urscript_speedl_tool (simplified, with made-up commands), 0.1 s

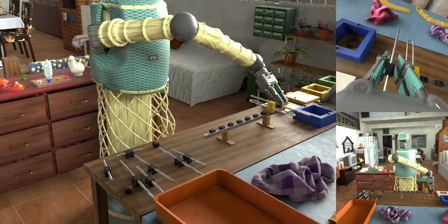R 530 595 1643, 46 66 -60, -79 0 -61, 21. Base. Camera 706, 0 37 93, 100 0 0

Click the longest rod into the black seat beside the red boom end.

speedl(in_tool([0.004, 0.000, -0.003, -0.02, 0.02, 0.01]), a=5)
rq_move(184)
set_base([0.000, 0.000, 0.00])
